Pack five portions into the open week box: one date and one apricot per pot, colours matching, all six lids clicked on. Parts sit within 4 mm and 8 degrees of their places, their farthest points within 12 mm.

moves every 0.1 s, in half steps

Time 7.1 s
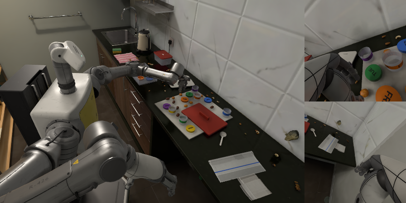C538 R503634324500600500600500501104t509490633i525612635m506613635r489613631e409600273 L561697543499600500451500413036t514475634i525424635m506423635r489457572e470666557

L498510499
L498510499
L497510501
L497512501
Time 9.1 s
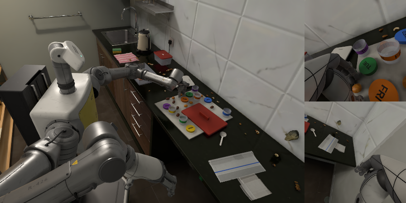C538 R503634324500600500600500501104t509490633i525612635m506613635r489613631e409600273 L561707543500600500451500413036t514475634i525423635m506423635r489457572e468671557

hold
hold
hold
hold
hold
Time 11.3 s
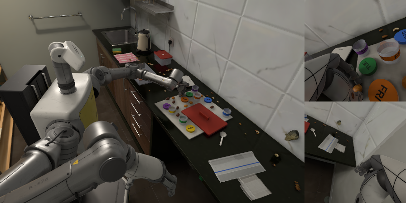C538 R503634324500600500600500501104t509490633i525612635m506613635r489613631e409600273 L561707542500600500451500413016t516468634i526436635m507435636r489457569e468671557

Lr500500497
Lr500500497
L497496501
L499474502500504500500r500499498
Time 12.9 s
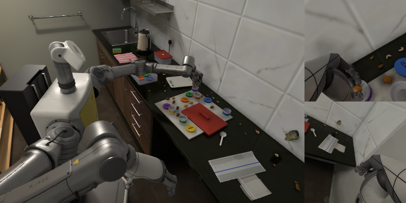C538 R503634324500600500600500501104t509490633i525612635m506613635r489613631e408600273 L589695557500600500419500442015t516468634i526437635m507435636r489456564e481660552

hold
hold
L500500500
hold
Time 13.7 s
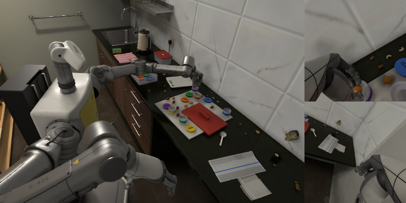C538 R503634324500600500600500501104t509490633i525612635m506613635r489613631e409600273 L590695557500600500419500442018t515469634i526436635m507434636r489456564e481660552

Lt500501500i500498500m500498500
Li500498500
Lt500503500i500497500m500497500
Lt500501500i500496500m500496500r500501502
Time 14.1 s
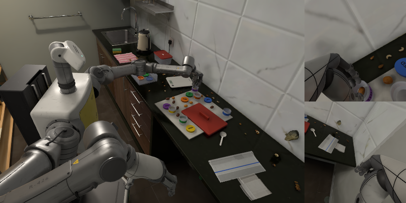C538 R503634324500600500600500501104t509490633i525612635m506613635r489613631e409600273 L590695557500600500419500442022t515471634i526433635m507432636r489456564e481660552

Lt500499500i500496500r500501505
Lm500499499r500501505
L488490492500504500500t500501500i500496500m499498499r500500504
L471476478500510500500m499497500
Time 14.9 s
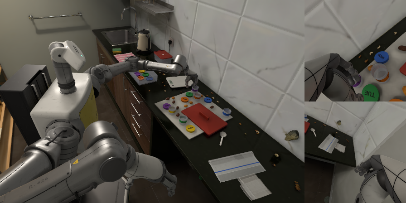C538 R503634324500600500600500501104t509490633i525612635m506613635r489613631e408600273 L574690544501600501407501463028t515472634i526427635m507427635r489457571e468658560

L412496427499542502500
L412500427497542501500e435476534
L410502426497542501500
L410504426497542501500
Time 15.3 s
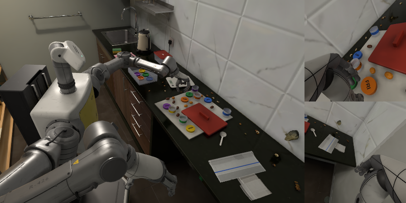C538 R503634324500600500600500501104t509490633i525612635m506613635r489613631e409600273 L557691529501600501400501491028t515472634i526427635m507427635r489457571e454654567

L420512433497536501500
L440520450497526501500
L461522469497516503500
hold
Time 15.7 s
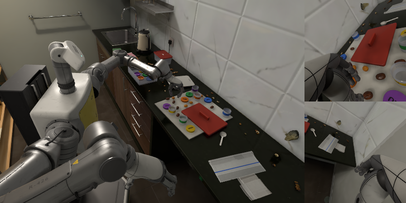C538 R503634324500600500600500501104t509490633i525612635m506613635r489613631e409600273 L546694520500600500400500508028t515472634i526427635m507427635r489457571e446652570

L495502496
L498498499500500500500
hold
hold
L496518501
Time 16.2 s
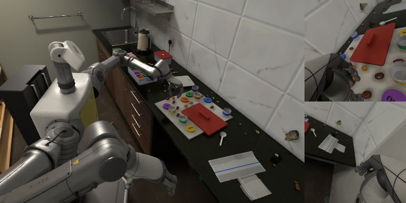C538 R503634324500600500600500501104t509490633i525612635m506613635r489613631e409600273 L546695520500600500400500508028t515472634i526427635m507427635r489457571e446652570

L495540503
L495552503
L497546501
L498536499
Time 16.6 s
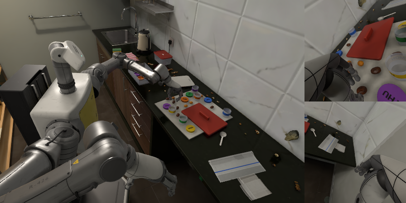C538 R503634324500600500600500501104t509490633i525612635m506613635r489613631e409600273 L546704520500600500400500508028t515472634i526427635m507427635r489457571e445657570

L498522499t500497500i500501500m500502500
L498510499t501494500i500504500m500505500
L498504499i500508500
L498502499t501495500i500504500m500505500
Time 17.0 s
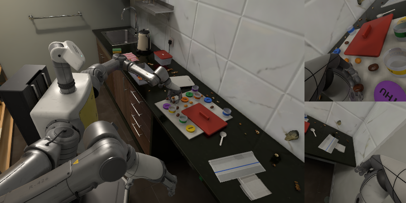C538 R503634324500600500600500501104t509490633i525612635m506613635r489613631e409600273 L546707520500600500400500508019t516467634i526431635m507431635r489457571e444660569

Lt501496500i500504500m500505500
Lt500498499i499500500m500501499
Lt500494498i499502499m500502498r500499498
Lt500494498r500500497
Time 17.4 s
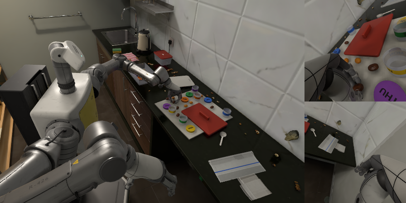C538 R503634324500600500600500501104t509490633i525612635m506613635r489613631e409600273 L546707520500600500400500508016t516466634i525434635m507432635r489457571e444660569

Li500503499m500503499r500500497
Lt500495499r500500497
Lt500495499r500500497
Lt500495499r500500497
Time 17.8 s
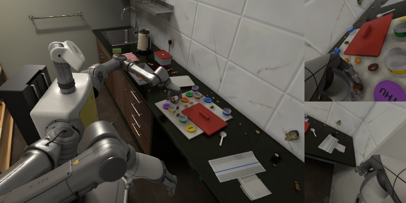C538 R503634324500600500600500501104t509490633i525612635m506613635r489613631e409600273 L546707520500600500400500508015t516465634i526434635m507432635r489456567e444660569

hold
Lt500495499r500499498
hold
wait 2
L500474500
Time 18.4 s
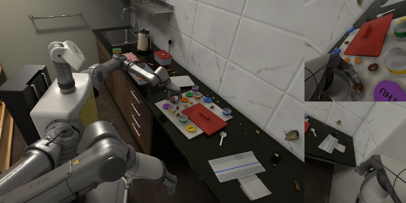C538 R503634324500600500600500501104t509490633i525612635m506613635r489613631e409600273 L546707520500600500400500508015t516465634i526434635m507432635r489455564e444660569

L506446502502502501500t500495499
L529424509502506501500t500495498
L555424517500510500500t500494498i500502500
L583442524500512500500t500495498
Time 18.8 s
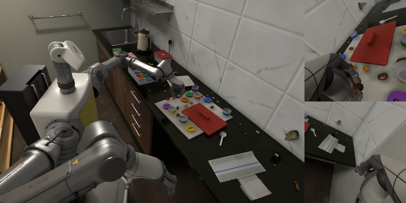C538 R503634324500600500600500501104t509490633i525612635m506613635r489613631e409600273 L551695522500600500401500512015t516465634i526434635m507432635r489455564e450653569

L598464528501510498500t500495499
L606484531501510498500t499495499
L606494531501510498500t499495499
L606504531501510498500t499495498
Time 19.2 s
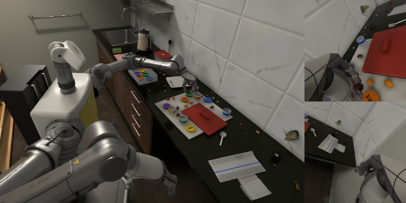C538 R503634324500600500600500501104t509490633i525612635m506613635r489613631e409600273 L573690528499600500402499519015t516465634i526434635m507432635r489455564e466655562

L600510529501510498500t499495498
L577522522t499495499
L550528515501504496500t499495499
L520522508t499495499
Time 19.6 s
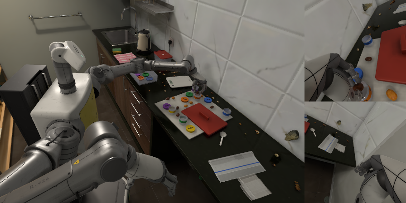C538 R503634324500600500600500501104t509490633i525612635m506613635r489613631e409600273 L589694533499600499403499525016t516465634i526434635m507432635r489455564e479658553

L505508504t499495499
Lt499495499
L498500499t499495499
Lt499496499
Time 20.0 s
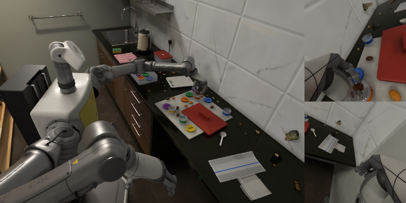C538 R503634324500600500600500501104t509490633i525612635m506613635r489613631e408600273 L590695533501600500403500525016t516465634i526434635m507432635r489455564e480658553

Lt500499500i500501500m500501500
Lt500501500i500499500m500499500
hold
Lt500501500i500499500m500499500
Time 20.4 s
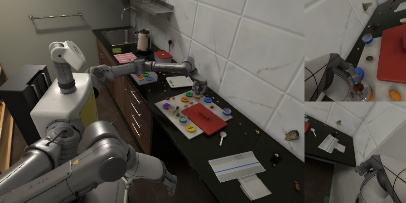C538 R503634324500600500600500501104t509490633i525612635m506613635r489613631e409600273 L590695533501600500403501525018t516466634i526433635m507431635r489455564e480659553

Lt500501500i500498500m500499500
Lt500503500i500497500m500497500
Li500496500r500500501
Lr500501504
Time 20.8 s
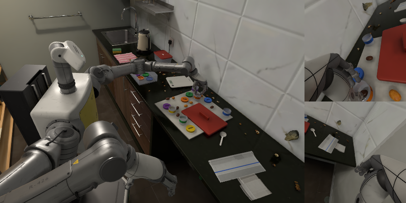C538 R503634324500600500600500501104t509490633i525612635m506613635r489613631e409600273 L590695533501600500403501525023t515469634i526430635m507429635r489455564e480659553

Lt500501500r500501505
L494496500t500501500i499499500r500501505
L479484500t500502500i499499500
L458470500r500500502
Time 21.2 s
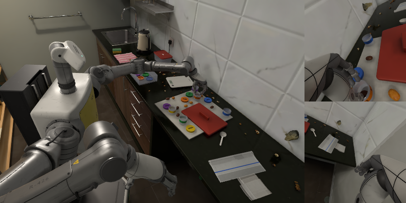C538 R503634324500600500600500501104t509490633i525612635m506613635r489613631e409600273 L589695533501600500403501525025t515470634i526429635m507428635r489457570e478658554

L427470500
L399480500499500502500
L385492500e405474556
L383498499e402464551
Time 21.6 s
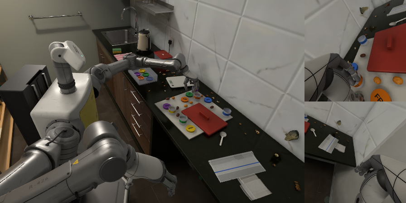C538 R503634324500600500600500501104t509490633i525612635m506613635r489613631e409600273 L571690533501600501403501525027t515471634i525428635m507428635r489457571e462654564

L385504498499500502500e400460544
L391508500e403452537
L415518499
L442522499
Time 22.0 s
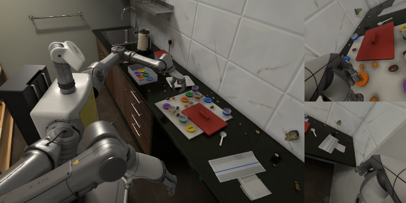C538 R503634324500600500600500501104t509490633i525612635m506613635r489613631e409600273 L550692532501600501403501524027t515471634i525428635m507428635r489457571e443645572

L471518499
hold
hold
hold
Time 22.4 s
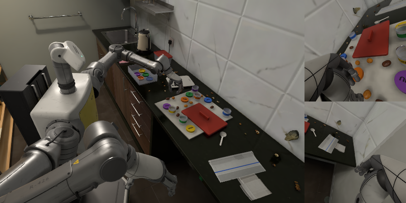C538 R503634324500600500600500501104t509490633i525612635m506613635r489613631e409600273 L546695532500600500403500525027t515471634i525428635m507428635r489457571e440644572

L496518501
L493540502
L496552501
L497548501
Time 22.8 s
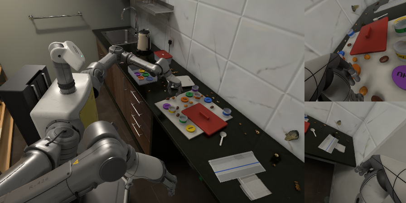C538 R503634324500600500600500501104t509490633i525612635m506613635r489613631e409600273 L546701532500600500403500525027t515471634i525428635m507428635r489457571e439648572

L498534499500500500500
L498522499t500498500i500502500m500501500
L498510499t501494500i500505500m500505500
L498504499
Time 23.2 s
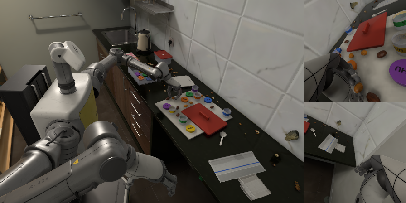C538 R503634324500600500600500501104t509490633i525612635m506613635r489613631e409600273 L546707533500600500403500525023t515469634i525430636m507430635r489457571e440651572

L498500499t501495500i500505500m500505500
Lt500499500i500501500m500500499
Lt500495498i500503499m500501499r500500499
Li500502499r500500497
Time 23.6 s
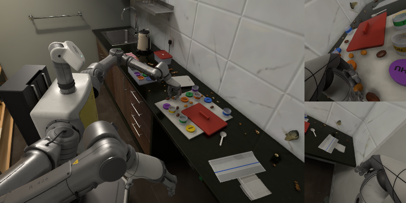C538 R503634324500600500600500501104t509490633i525612635m506613635r489613631e409600273 L546707532500600500403500525017t516467634i526433636m507433634r489457571e440651572

Li500503499m500502500
Lr500500497
Lr500499498
Lr500499498
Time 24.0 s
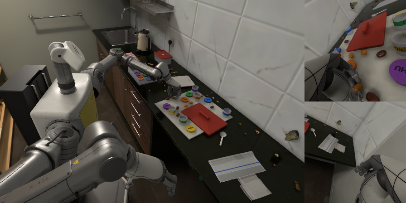C538 R503634324500600500600500501104t509490633i525612635m506613635r489613631e409600273 L546707533500600500403500525016t516465634i526433635m507434635r489456567e440651572

hold
L498486499500502500500
L498464499500504500500
L495440488500510500500
